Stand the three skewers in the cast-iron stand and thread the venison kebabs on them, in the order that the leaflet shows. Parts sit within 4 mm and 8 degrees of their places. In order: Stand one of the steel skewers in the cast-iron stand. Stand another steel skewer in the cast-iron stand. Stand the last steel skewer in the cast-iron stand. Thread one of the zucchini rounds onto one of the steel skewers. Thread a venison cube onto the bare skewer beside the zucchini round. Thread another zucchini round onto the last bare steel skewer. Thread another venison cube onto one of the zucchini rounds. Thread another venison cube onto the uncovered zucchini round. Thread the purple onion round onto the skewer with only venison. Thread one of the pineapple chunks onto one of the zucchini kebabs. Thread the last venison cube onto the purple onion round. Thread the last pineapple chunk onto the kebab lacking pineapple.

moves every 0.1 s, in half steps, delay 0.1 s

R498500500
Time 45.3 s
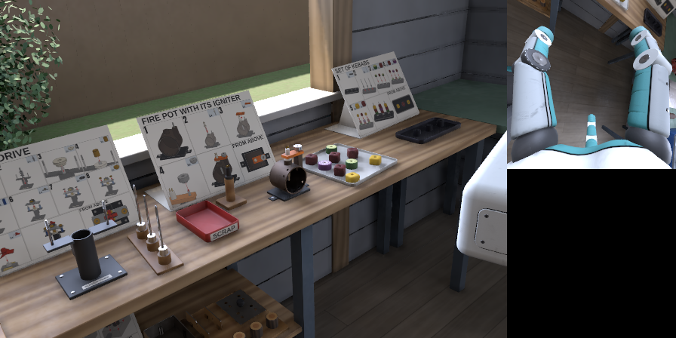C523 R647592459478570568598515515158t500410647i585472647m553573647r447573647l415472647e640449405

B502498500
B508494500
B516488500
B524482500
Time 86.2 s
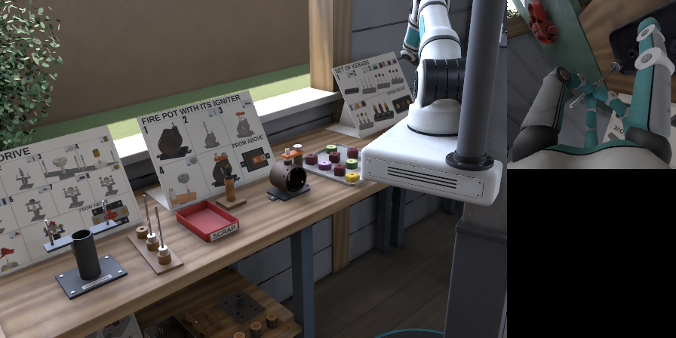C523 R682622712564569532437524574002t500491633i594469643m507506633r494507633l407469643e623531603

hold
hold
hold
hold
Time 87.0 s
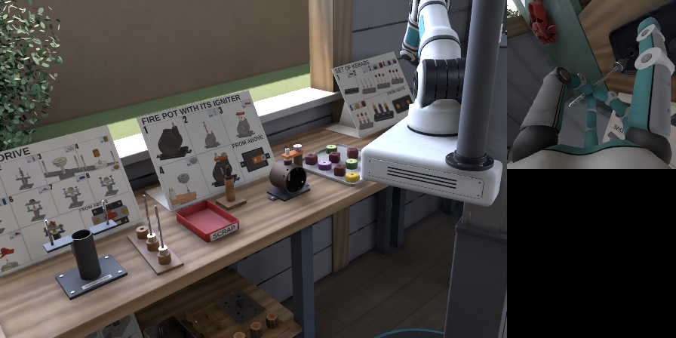C523 R681622711564569533437524574002t500491632i594469643m507506633r494507633l407469643e622531603

R500506498502500496500
R500516498503500492500
R500520500505500493500
R500516500505500493500
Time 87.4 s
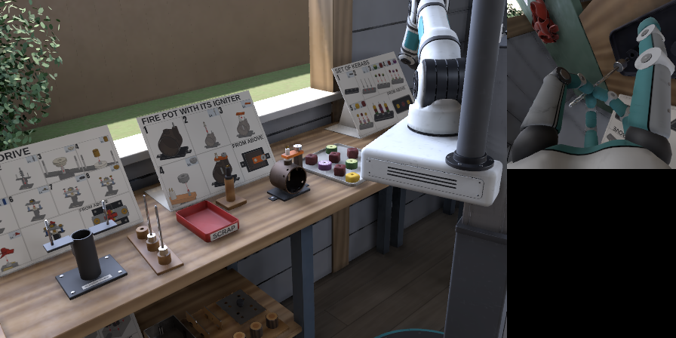C523 R681625712567566534438525575002t500491632i594469643m507506633r494507633l407469643e622532603

R500510498
R500504498502500498500
hold
hold
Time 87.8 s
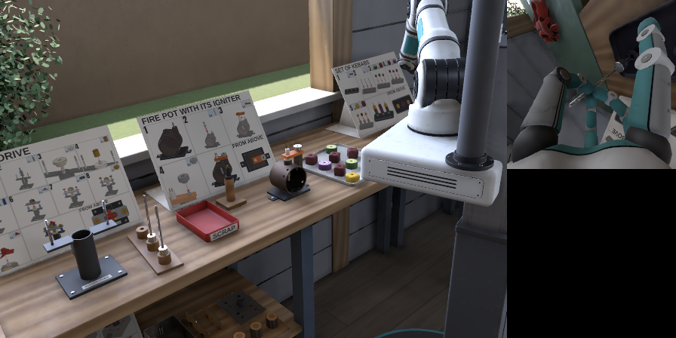C523 R681627712569564535439525575002t500491632i594469643m507506633r494507633l407469643e622534604

hold
R500506498
R500514498
R502516498
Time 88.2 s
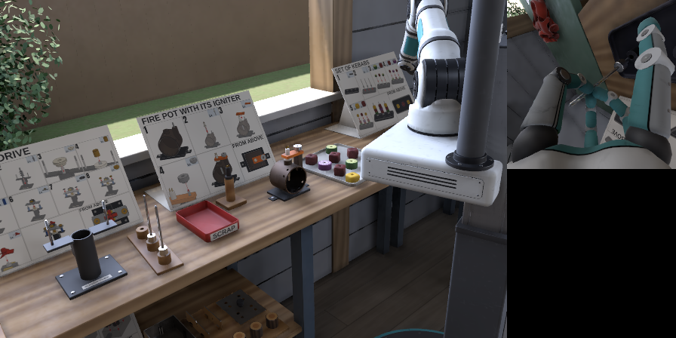C523 R681628712569564535439525575002t500491632i594469643m507506633r494507633l407469643e622535604

R502512500
R500506498
hold
hold
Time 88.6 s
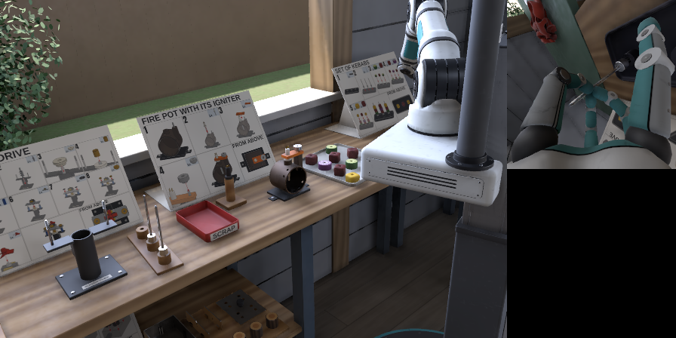C523 R682631712569564535439525575002t500491633i594469643m507506633r494507633l407469643e622537605

hold
R502504498
R502512498
R500512498
R500508498t500502498m497499498r502498498
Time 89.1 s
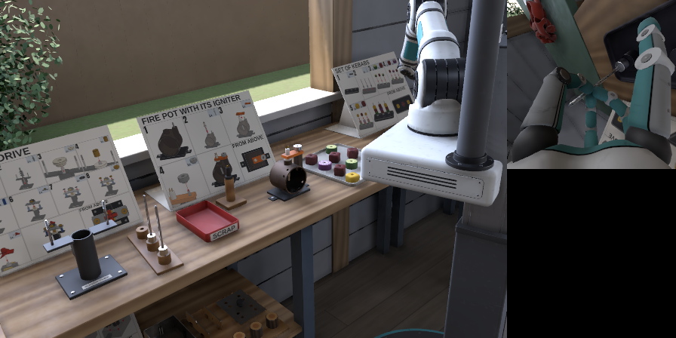C523 R682633712569564535439525575002t500491633i594469643m507506633r494507633l407469643e622538606

R500502498t500501499m499499499r501499499
Rt500499500m500501500r500501500
hold
Rt500499500m501501500r499501500
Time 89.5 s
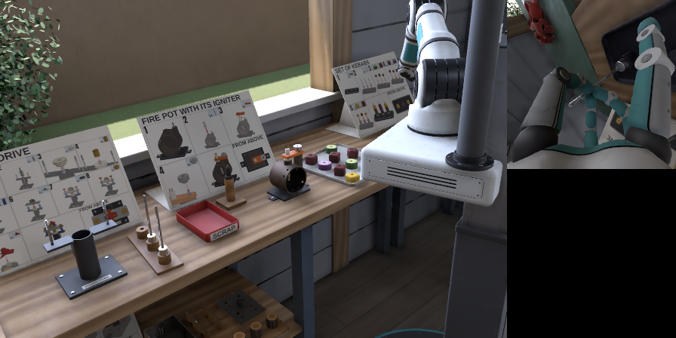C523 R682634712569564535439525575003t500491633i594469643m507506633r494507633l407469643e622539606

Rt500498500m501501500r499501500
Rt500496500m502503500r498503500
Rt500493500i506498496m503506500r497505500l494498496
Rt500492500i511496492m504508500r496507500l488496492
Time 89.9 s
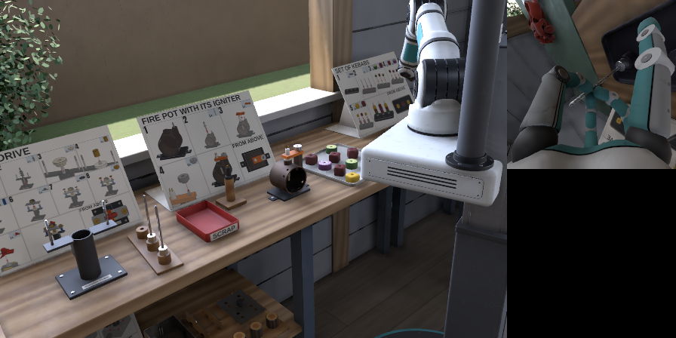C523 R682634712569564535439525575007t500488633i594469643m508508633r492509633l407469643e622539606

Ri512496491r497506500l487496492
Ri512496491m502504500r498504500l490497493
Rl492498493
Ri506498495
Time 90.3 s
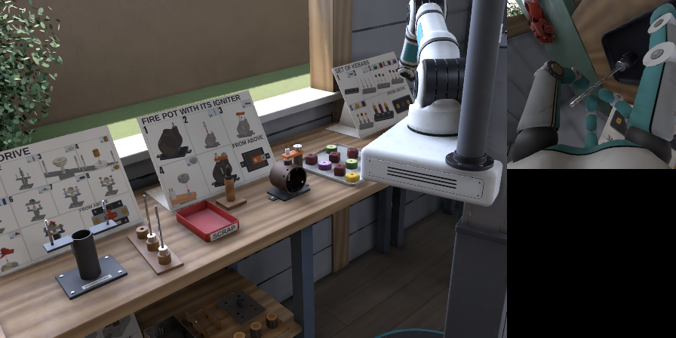C523 R682634712569564535439525575022t500481633i607465634m512515633r489515633l393465634e622539606

Rl496499496
hold
hold
R500474498
R500448496
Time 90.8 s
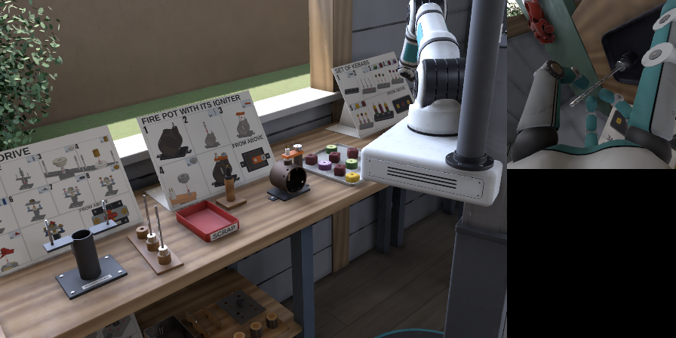C523 R682634712569564535439525575023t500480633i612463630m512516633r488516633l393465635e622539606

R497432494
R491430489
R474434479
R456440466
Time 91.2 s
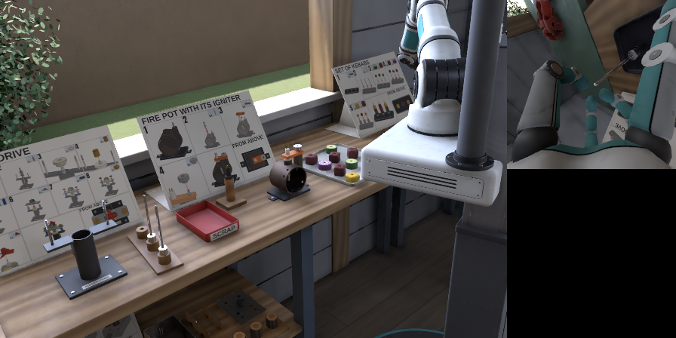C523 R680619711569564535439525575023t500480633i612463630m512516633r488516633l393465635e621530602

R447446457
R445450453
R452458459
R465468469
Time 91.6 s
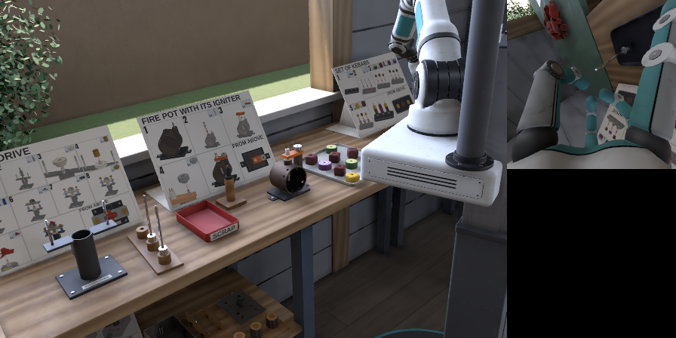C523 R668608702569564535439524575023t500480633i612463630m512516633r488516633l393465635e615516595

R482482482
hold
hold
hold
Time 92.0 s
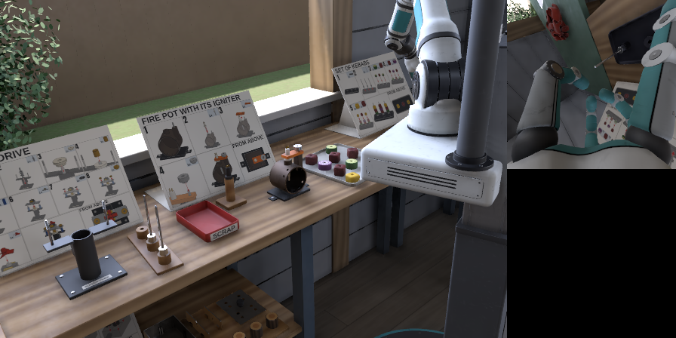C523 R665605699569564535439525575023t500480633i612463630m512516633r488516633l393465635e613512591

Rt500499500m500501500l494498495
Rt500491507i497501503m504507506r495507507l498499498
Rt500474515i488504509m517524516r482524516l507502505
Rt500450516i479507514m531544516r468544516l517506511
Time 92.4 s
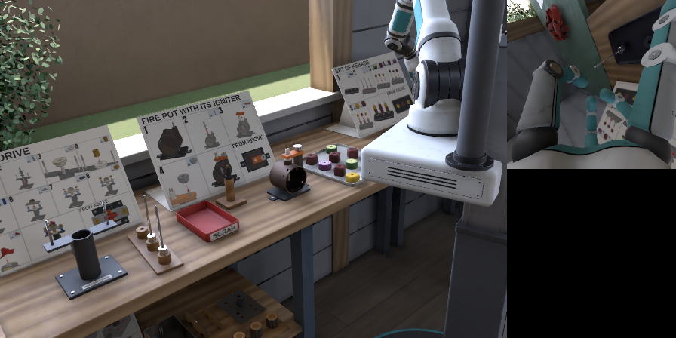C523 R665605699569564535439525575033t500475637i611464631m514519637r486519637l392465634e613512591

R500498498t500443507i478507513m533545507r467545507l519506510
Ri484505509m523532499r477532499l512504506
Rt500477496i492503504m513519496r487519496l507502502
Rm506509497r494509497
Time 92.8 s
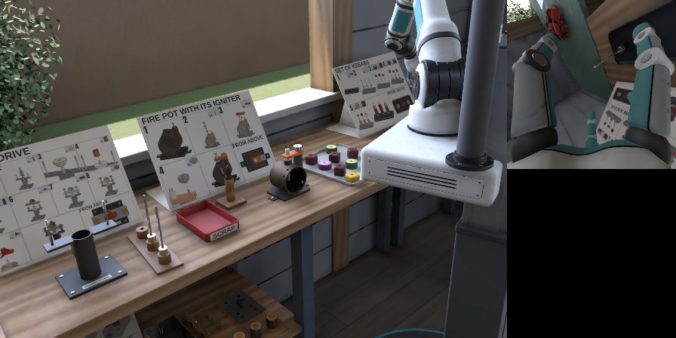C523 R665605700569564535439525575150t500416648i588471646m548567649r451566649l413472647e613512591

hold
R495496494t500505500i498501500m500500499r500500499l501500499
R477494476502500502500t500511500i495502500m498496500r503496500l504501500
R453490454503498506500t500512500i492502500m496493500r505493500l507502500
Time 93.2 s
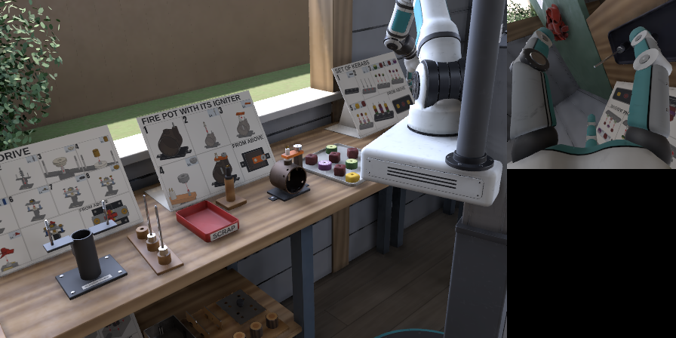C523 R664605699569564535439525575158t500413647i584473647m552572647r448572647l416473647e613512591

R431486435503496508500t500509500i491503500m494492500r506492500l509503500
R416486422501496510500t500506500i490503500m494492500r506492500l510503500
R409490415501496512500t500505500i490503500m494492500r506492500l510503500
R409492415501494512500t500504500i490503500m494491500r506491500l510503500
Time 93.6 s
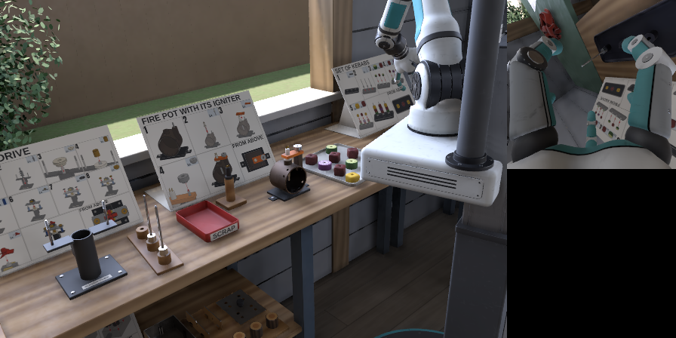C523 R647603684563567538435519574135t500425647i573476647m545562647r455562647l427476647e608501581

R409494415501494512500t500504500i490503500m494491500r506491500l510503500
R407496413501494514500t500505500i490503500m494491500r506491500l510503500
R407498413499494514500t500506500i490503500m493491500r507491500l510503500
R409498415497492514500t500507500i490504500m493491500r507491500l510504500
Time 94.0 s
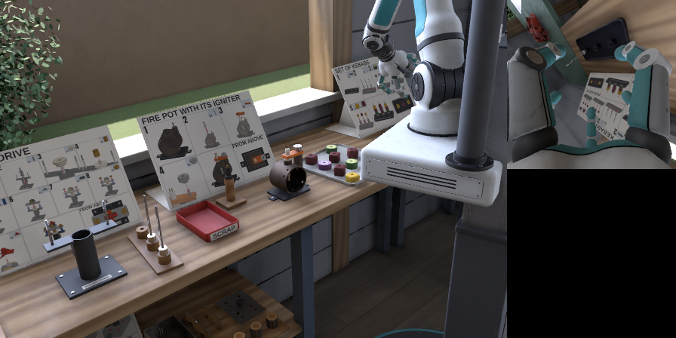C523 R626602666555572543430511571114t500431647i561480647m538551647r463551647l439480647e602491565

R409498417497492514500t500508500i489504500m493491500r507491500l510504500
R409498415497490514500t500509500i489504500m493491500r507491500l510504500
R407498415497488514500t500509500i489503500m493491500r507491500l511503500
R407500417498488516500t500508500i489503500m493491500r507490500l511503500
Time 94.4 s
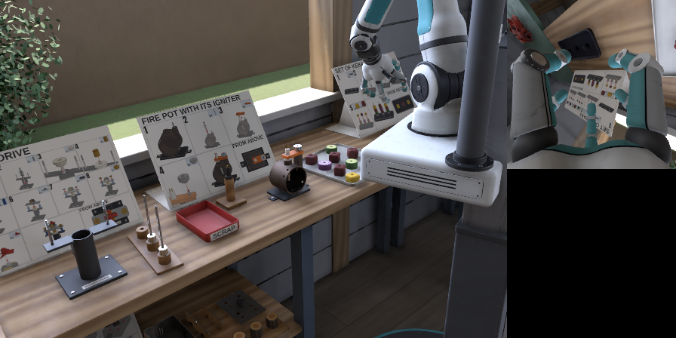C523 R606602647544577546424505565090t500441647i548484647m529541647r471541647l451484647e599485549

R409500417496486517500t500509500i489504500m493490500r507490500l512504500
R409500417493484515500t500510499i489504499m493490499r507490499l512504499
R409500417493484515500t500511499i488504499m493490499r507490499l512504499
R407502417491482513500t500511500i488504500m493490500r507490500l511504500
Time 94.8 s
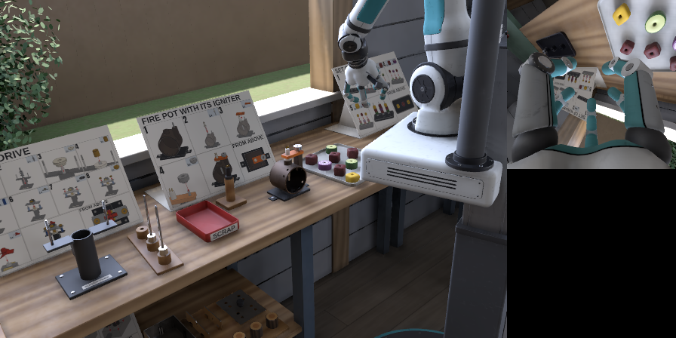C523 R585602629531582548417498556064t500453647i536489647m521529647r479529647l464488647e601482535

R407502419491480513500t500511500i489503500m493490500r507490500l511504500
R407502419491478513500t500511500i489503500m493491500r506491500l511504500
R409502419489476513500t500511500i495502500m497496500r503496500l506502500
R409502419487476511500t500511500i495502500m497496500r502497500l505502500
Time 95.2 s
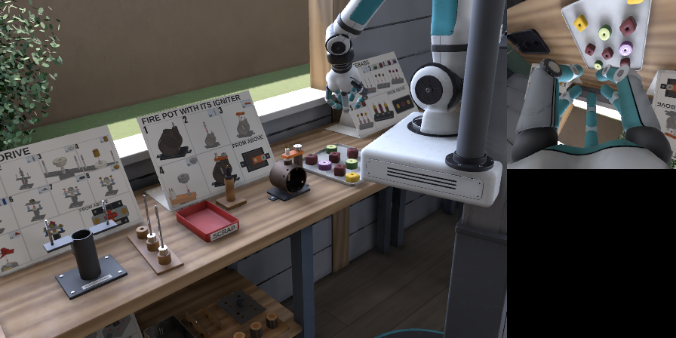C523 R564603611516587547410493543037t500467647i523492647m513519647r487518647l477493647e605481526

R407502419487476511500t500511500m499498500
R405502419487474509500t500503498i493502497m496494497r504494497l507502497
R405502419487474507500t500510495i483505491m490486491r511486491l517505491
R407502419485474508500t500502500i500499500m500501500r500501500l500499500
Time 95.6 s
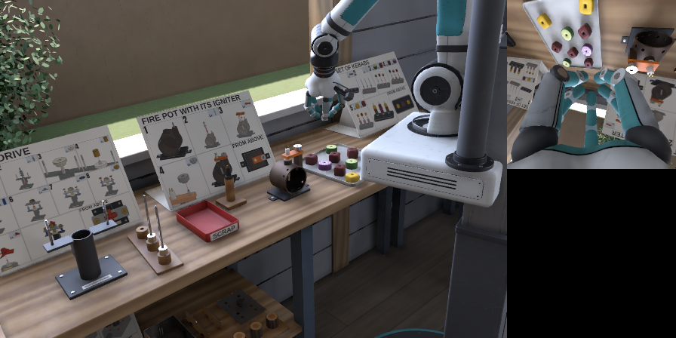C523 R543604592502591541404490527023t500477646i517495645m510514646r489514645l483495646e608481524

R407502419484474506500t500502500i498501499m499498499r501498499l502501499
R405504419484476506500t500507497i492503495m495493495r505493495l508503495
R405504419484478504500t500498501i505499502m503504502r497504502l495499502
R405504419486480501500t500498501i503499502m502503502r498503502l497499502
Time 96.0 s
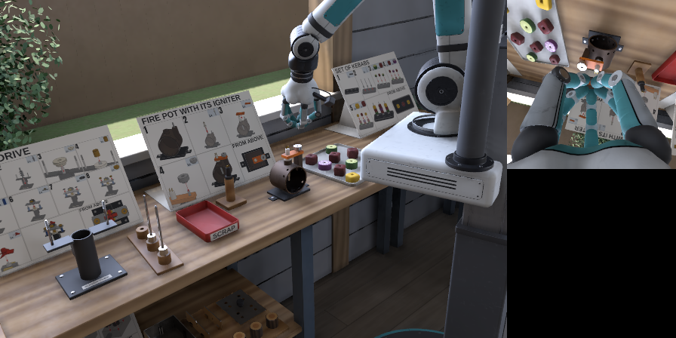C523 R522605574492595531401489511009t500484643i510496642m506509642r494509642l490496642e603481526

R405504419486480501500t500496503i509498504m505507504r495507504l491498504
R405504419486482501500
R405504419486484499500i504499502
R405506419486486499500
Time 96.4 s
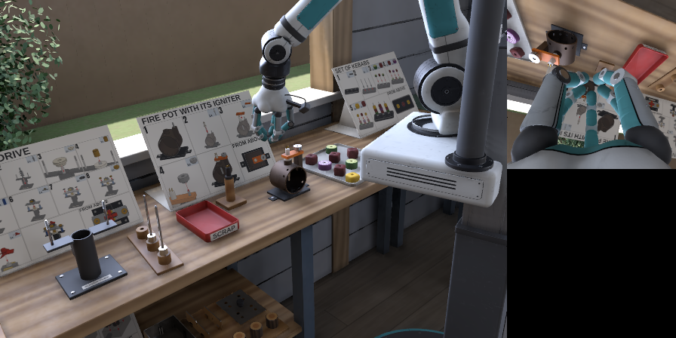C523 R501606556489597522401490498022t500480646i518494646m511515646r489515646l482494646e590483528

R405506419488488497500
R405506417488490497500
R405508417488490497500
R405508419490492497500
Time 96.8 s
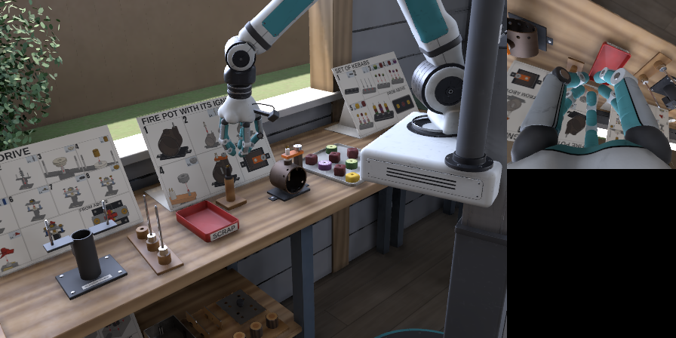C523 R480608537491599512401492491024t500480646i519494647m512516646r488516646l481494646e573488526

R405508417490494497500
R407510417491494495500
R407512419491494495500
R407514419492496497500
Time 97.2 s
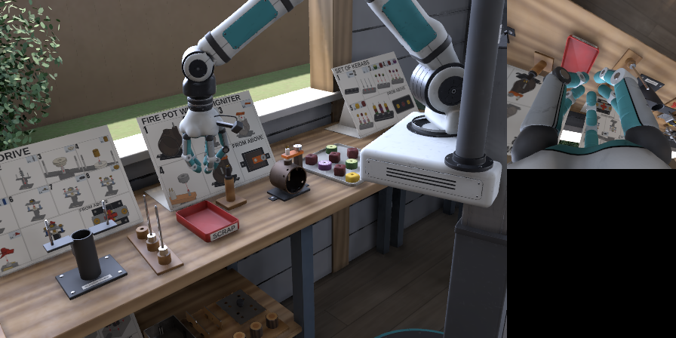C523 R459610519495600506401496486024t500480646i519494647m512516646r488516646l481494646e555498522

R412520420494498497500
R416526424494498497500
R431526439494498497500
R451520457
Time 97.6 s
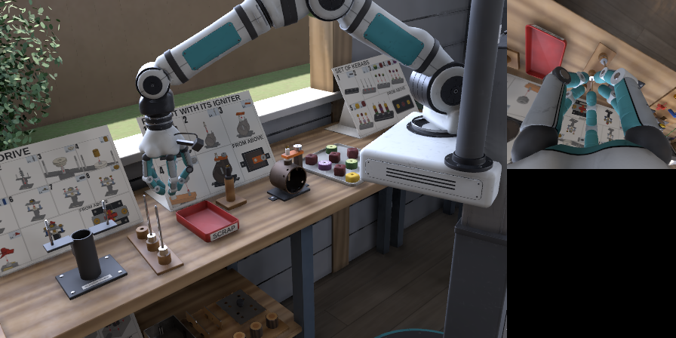C523 R440615501499600501401499484024t500480646i519494647m512516646r488516646l481494646e537515515

R476510478498500500500
R495500492
hold
hold
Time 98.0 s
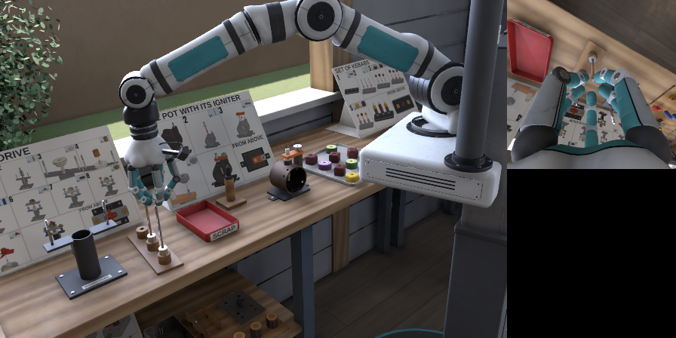C523 R435617497500600500401500484024t500480646i519494647m512516646r488516646l481494646e531524513

hold
hold
R504498502
R504498504
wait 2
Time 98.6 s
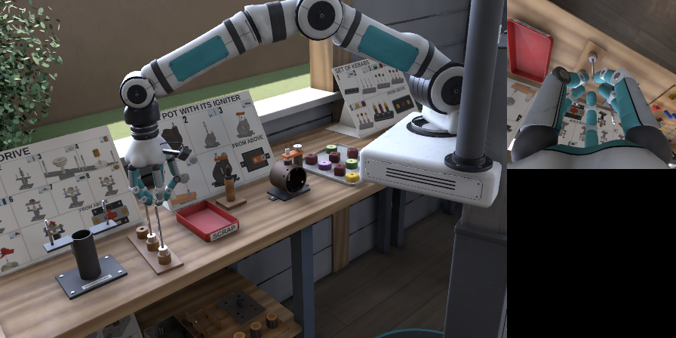C523 R435618497500600500401500484024t500480646i519494647m512516646r488516646l481494646e531524513

hold
R502520498
R500544496t500501500i498501499m499499500r501499500l501500500
R500556496t500504500i495502499m497497500r502497500l504501500
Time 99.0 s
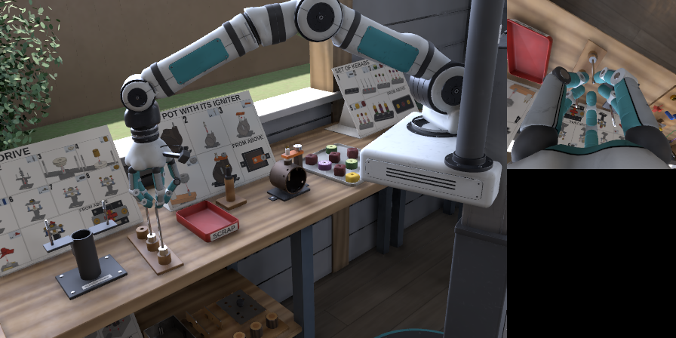C523 R435621497500600500401500484024t500480646i519494647m512516646r488516646l481494646e531525513

R500556498t500504500i496501500
R504548500t500502499i496501498m498497498r502497498l503501498
R504538502t500509495i486504492m492488492r509488492l513505492
R504524502t500501500i499500500m500499500r501499500l501500500
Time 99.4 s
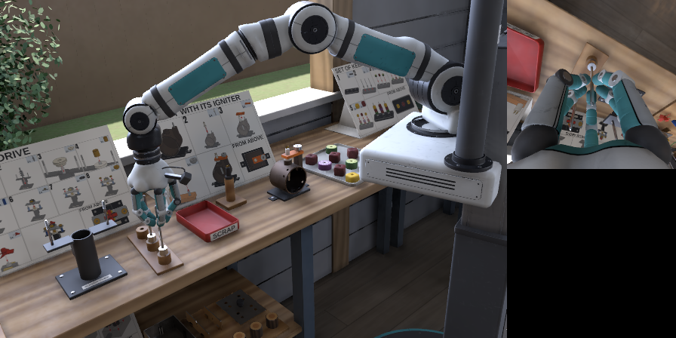C523 R434633497500600500401500484015t500484646i514495645m509512645r491513645l485495645e528530512

R502512502t500505498i493503497m496494497r504494497l507502497
Rt500505498i493502497m496495497r503495497l507502497
Rt500505498i494502497m496495497r503495497l506502497
Rt500498501i503499501m501502502r498503502l498499501
